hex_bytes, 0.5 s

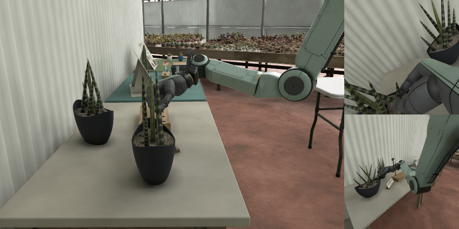R -52 253 908, -12 43 -89, -96 17 21, 0, tips 21 44 148, 22 66 149, 8 54 76, -13 51 67. Base. Camera 437, -1 29 96, 100 2 0

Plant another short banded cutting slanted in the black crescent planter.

76D8058A8800800800FFF800800800800800800800800800800800800800800800
